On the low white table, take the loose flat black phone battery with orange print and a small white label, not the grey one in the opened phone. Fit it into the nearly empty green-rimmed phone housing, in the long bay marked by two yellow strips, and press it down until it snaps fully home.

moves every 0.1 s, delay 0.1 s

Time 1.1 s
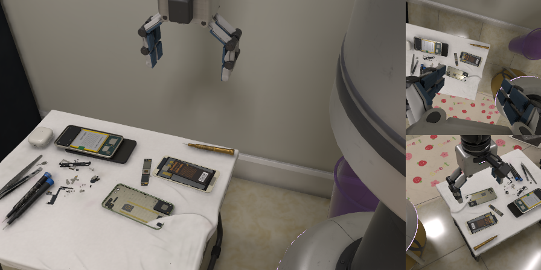C543 R494599398500600500595500469120e508455386

hold
R500503500
R500510500e500510500
R500518500e500518500
R500523499e500522500
R500520500e500520500
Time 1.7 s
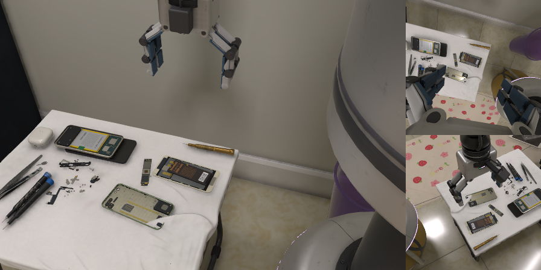C543 R494604398500600500595500469120e508459386

R500514500e500515500
hold
hold
hold
R500501500
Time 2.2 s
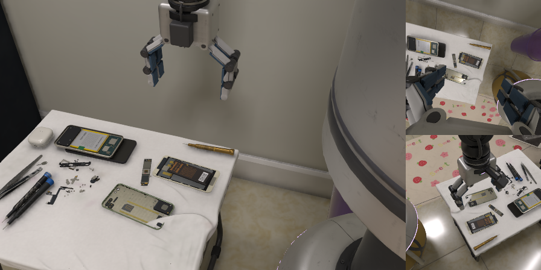C543 R493609398500600500595500469120e508465386

hold
R500501500500500500460
R500504500500496500460
R501508499501491500460
R501518498502482501460
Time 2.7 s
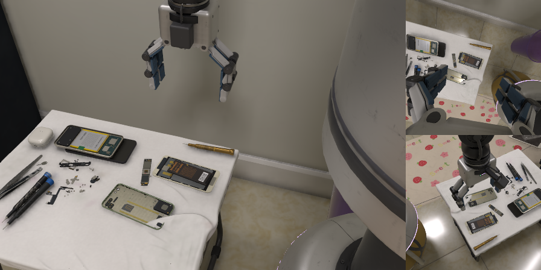C543 R494610398500600500596500473112e508465386

R501526498503474503460
R501532498504468504460
R501533498505466504460
R501532498506467504500
R501532499507467504500
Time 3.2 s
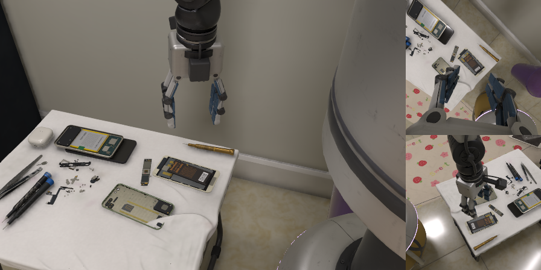C543 R494624397494600505597505523066e508477386

R501532499508467504500
R501533498509466504500
R501532498509467504500
R501531499509467504500
R500529499508471503500
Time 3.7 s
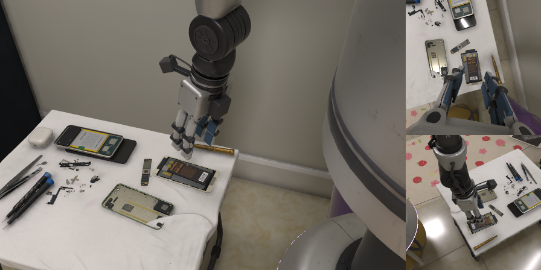C543 R494641397482598512568504574050e510495385

R500524499506477502500
R500516500503487501500
R501510500500495501500
R500505500
hold
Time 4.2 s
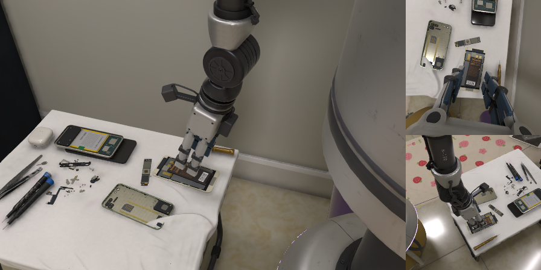C543 R494650396475596512544500590050e515507384

hold
hold
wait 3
R498506501
R495512503
R494518504
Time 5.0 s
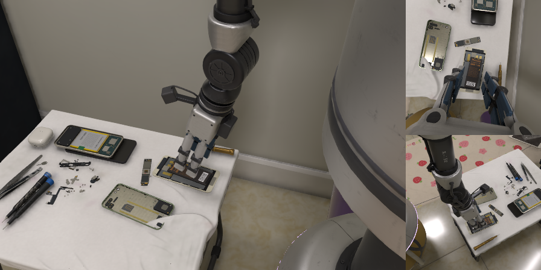C543 R494652397475596512545500590050e516508383

R494519504
R497516502
R498510501
R499505500
hold
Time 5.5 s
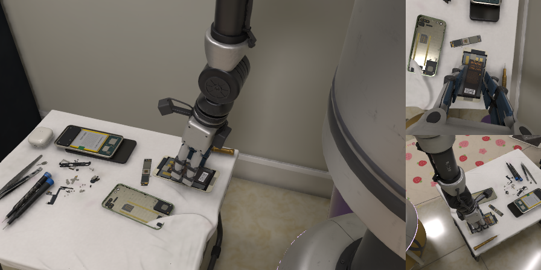C543 R492660398475596512545500589050e519517380

hold
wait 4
R500501500500501500490
R500501500500501500490
R500501500500500500490
R500501500500500500490
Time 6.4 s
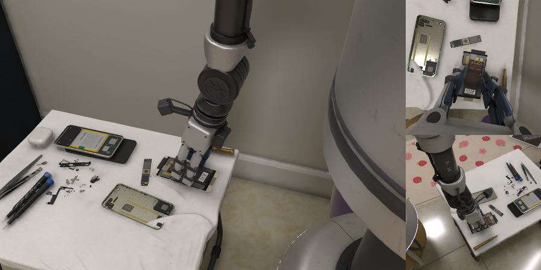C543 R492660398476596512545500589043e519517379

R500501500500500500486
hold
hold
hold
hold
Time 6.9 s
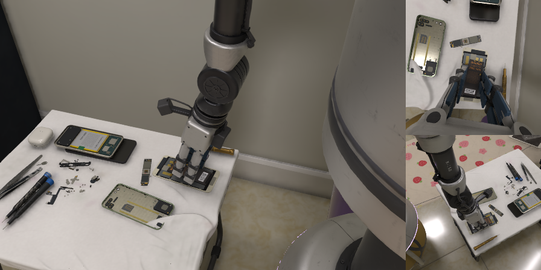C543 R492659398476596512545500589036e519517380

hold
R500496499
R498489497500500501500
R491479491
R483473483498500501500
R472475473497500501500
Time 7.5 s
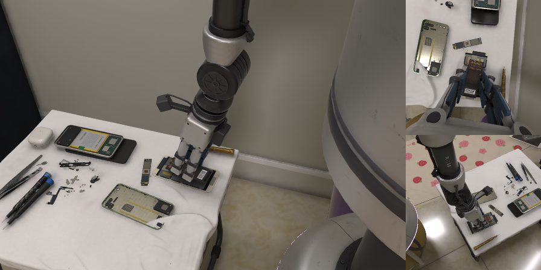C543 R491655396475596512545500589036e516512380

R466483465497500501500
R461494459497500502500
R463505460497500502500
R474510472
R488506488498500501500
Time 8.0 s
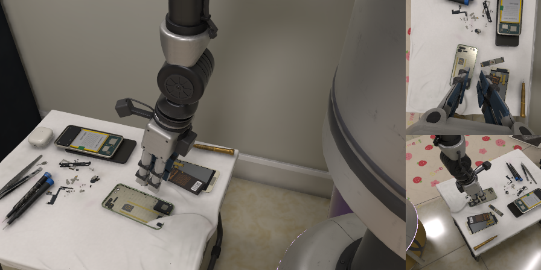C543 R473649379473596508545505589026e503506367

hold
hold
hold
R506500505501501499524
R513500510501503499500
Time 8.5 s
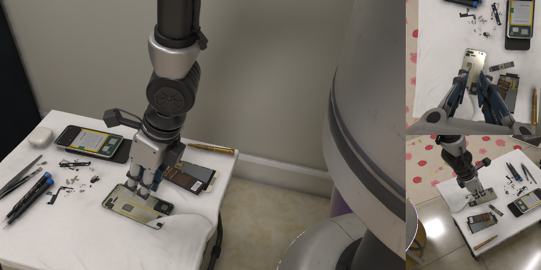C543 R470650376472596507545507589026e502508365

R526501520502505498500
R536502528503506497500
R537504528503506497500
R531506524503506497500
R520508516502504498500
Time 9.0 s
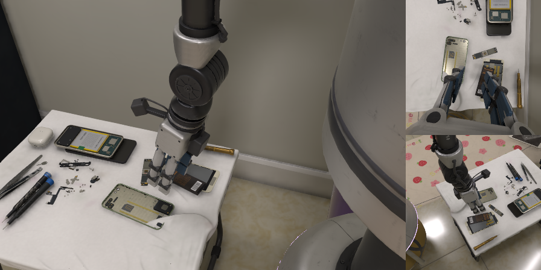C543 R483651386476596512553502585050e507508373

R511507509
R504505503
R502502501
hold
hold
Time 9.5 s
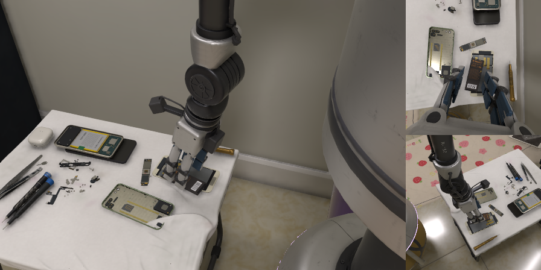C543 R489654391478597514556500583050e511510376

hold
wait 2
R499504502
R498508503
R498512504
R498513504
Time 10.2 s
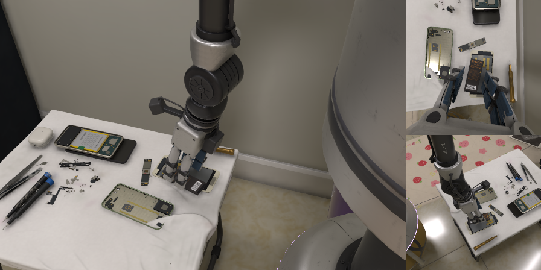C543 R489655392478597514556500583050e511512376

R498511503
R499508501
hold
hold
hold
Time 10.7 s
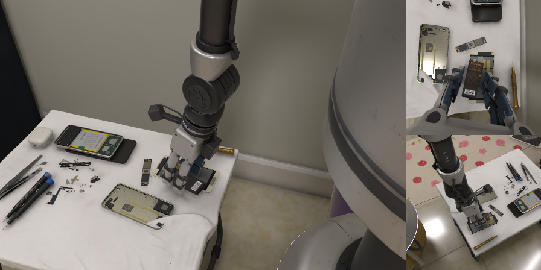C543 R488660393478597515555500583050e514517374

hold
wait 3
R501501499500500500476
hold
hold
hold
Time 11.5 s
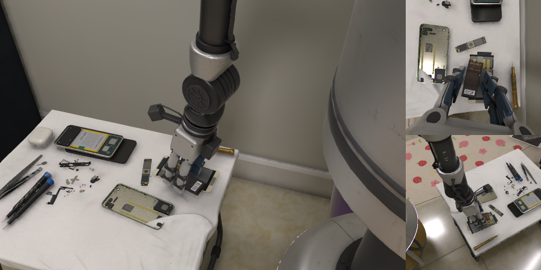C543 R488660393479597515556499583045e514517374

hold
hold
hold
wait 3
R500500499
R500498499
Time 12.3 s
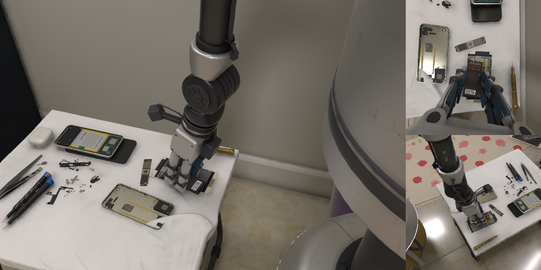C543 R488660393479597515555499583036e514517374

R500496499
R500494500
R500493501
R500492501
R499494500
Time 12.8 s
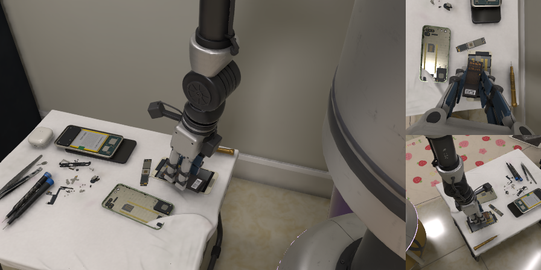C543 R488658393479597515556500583036e513514375

hold
R500500500
hold
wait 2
R498497498
R494495495499500500500
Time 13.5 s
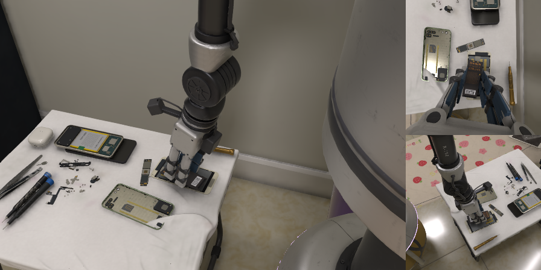C543 R488656393479597515556500583036e512513376

R487494489498499501500
R482495483498498501500
R477496479497497502500
R473498477497497502500
R472501476497497502500
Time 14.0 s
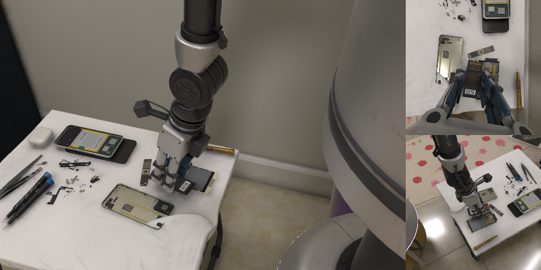C543 R481654386477597511554503584036e508511371

R473503475497497502500
R478505479497497502500
R482506483
R488507490499499501500
R494506494
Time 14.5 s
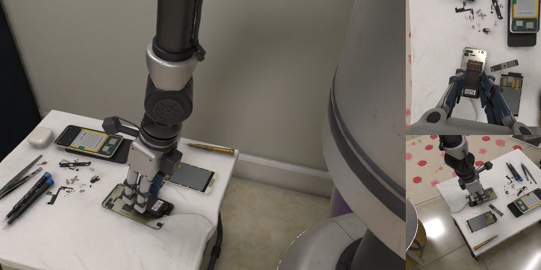C543 R468655376474596506549508587036e504514362

R498504498
hold
hold
hold
hold
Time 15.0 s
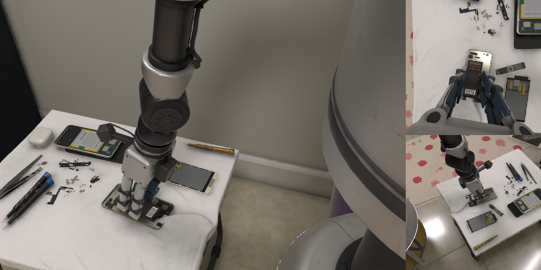C543 R467657374473596506549508587036e505517360

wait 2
R500502498
R499504497
R499505497
R499503499
R501502500
R501502501
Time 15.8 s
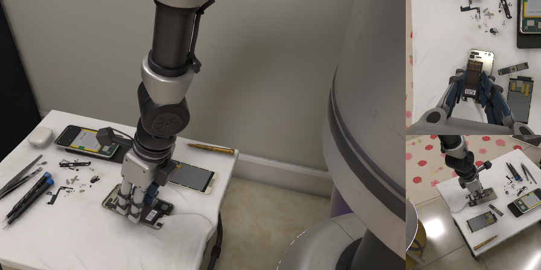C543 R467659373473596506549508587036e506519359

hold
hold
hold
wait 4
R499500500
R499500500499499500510
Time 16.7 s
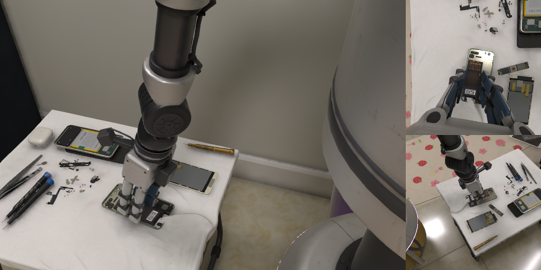C543 R467659373473596506549508587036e506519359

R500500499499499500508
R500500500500500500500
R500500500
hold
R500497500
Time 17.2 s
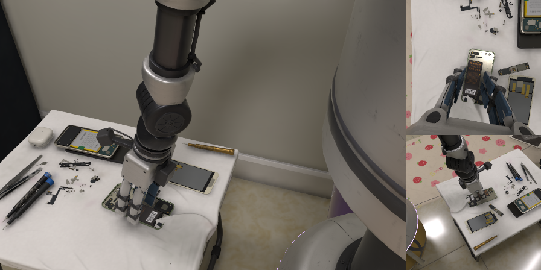C543 R467659373473596505549509587044e506519359

R500493500
R500494500
R500497500
hold
hold
hold
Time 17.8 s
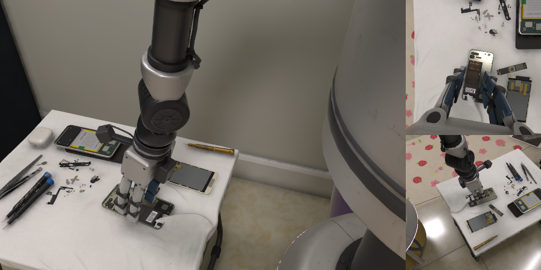C543 R467657373473596505549509587044e505517360

R500500498500499501460
R500499497501498503460
R500499496502497504460
R500499496502497504464
R499499496502497503500
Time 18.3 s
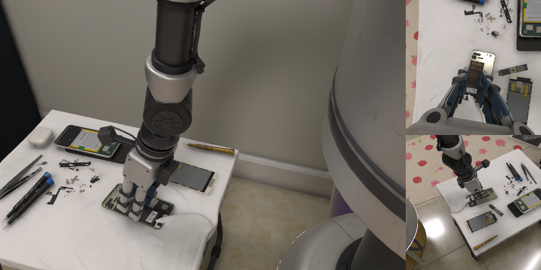C543 R466657372469595506546509589024e505516360

R500500497501497503500
R500504498501498502500
R501508500
R500508500
hold
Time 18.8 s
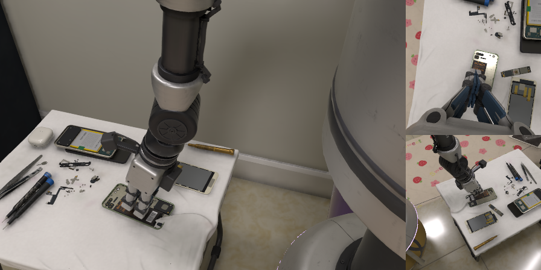C543 R466659371466594507542509590000e505518359

R501502500
hold
R501501500
R502502500
R502503500
R502504500
hold
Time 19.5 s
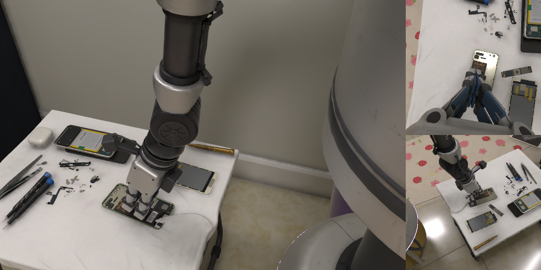C543 R467659371466594507542509590000e506520359

hold
hold
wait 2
R501502500
R501501500
hold
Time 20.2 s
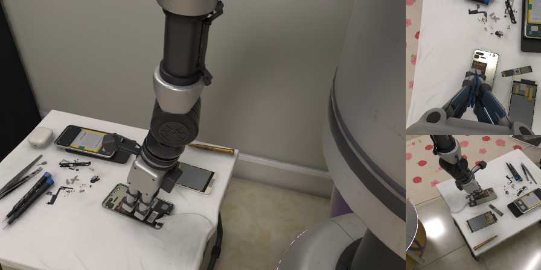C543 R467659371466594507542509590000e506519359

R501501501
hold
hold
R501502501
R501503501
hold
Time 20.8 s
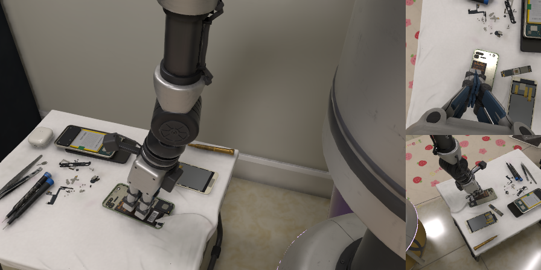C543 R467659371466594507542509590000e506519359

R500505500
hold
hold
hold
hold
hold
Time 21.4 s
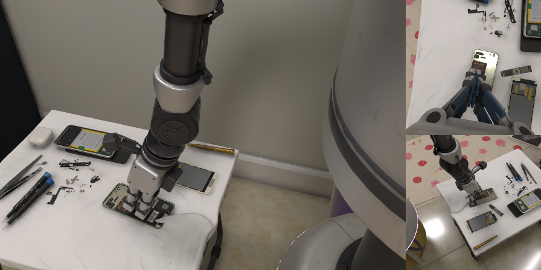C543 R467660371466594506543509590000e506520359

R501500500500500501510
R500496500500500501520
R496495498499500501500
R491496497498500501500
R489496496497500501500
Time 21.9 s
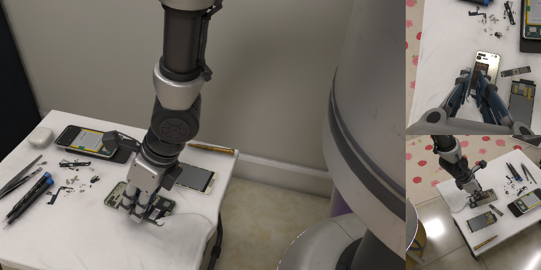C543 R466658371465594506542510590024e506518359

R490496496497500502500
R493499497
R498503499
R500505500
R501505500
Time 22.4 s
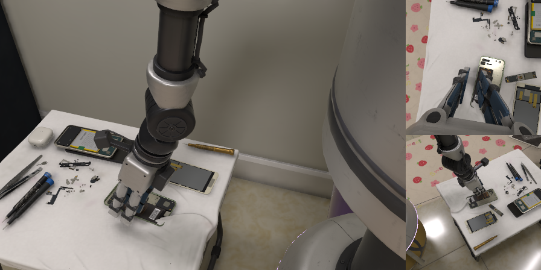C543 R463658370464593503542514590026e506519359

R500504500
R500505500
hold
hold
hold
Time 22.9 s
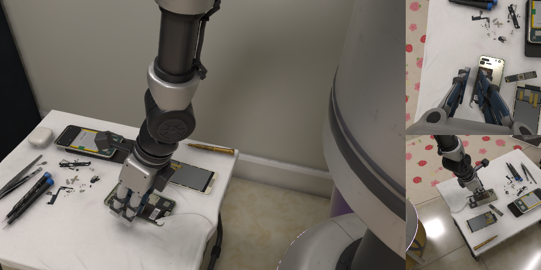C543 R463659370464593503543513590026e506520359

hold
hold
R500502499
R499501499
hold
R498501499
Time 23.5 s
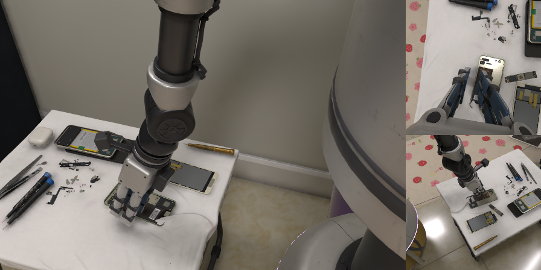C543 R463658370464593503542513590026e506520359

R497501500
hold
R499502500
hold
hold
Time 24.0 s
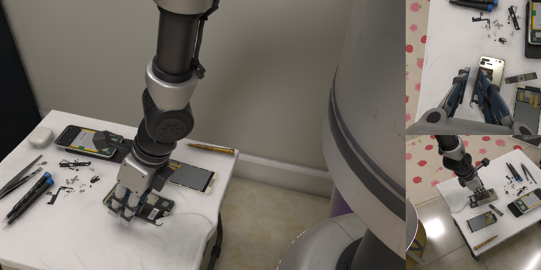C543 R462658370464593503542514590026e506520358

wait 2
R499498500
R499493500
R500485500
R501478500500500500540
R499472501500500500540
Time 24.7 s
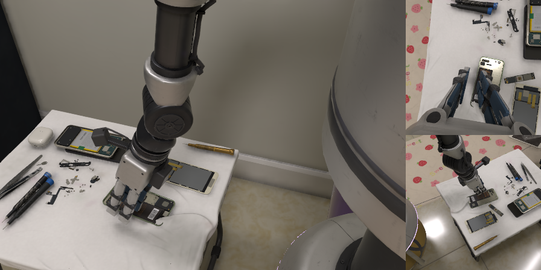C543 R462656370464593503542514590026e504516359

R500470500499500500540
R500472500499500500538
R500476500
R500484500
R500490500
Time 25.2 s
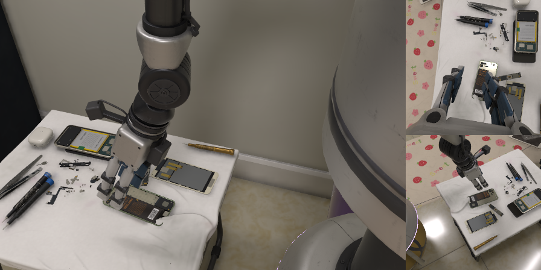C543 R462642370463593502542514589057e498501363

R500496500
R500498500
hold
hold
hold
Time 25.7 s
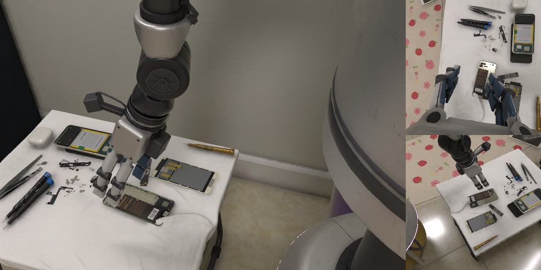C543 R462639370464593502542514589070e497498363

hold
hold
hold
hold
hold
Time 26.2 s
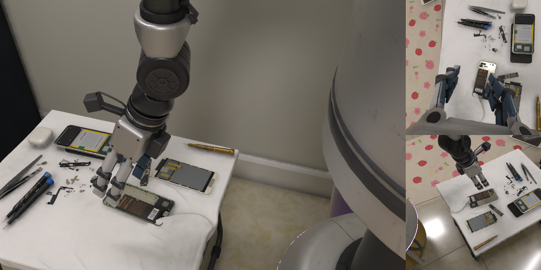C543 R462639370464593502542514589070e497498363

hold
hold
hold
hold
hold
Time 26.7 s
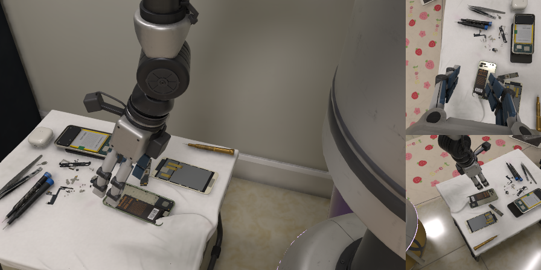C543 R462639370464593502542514589070e497498363

done
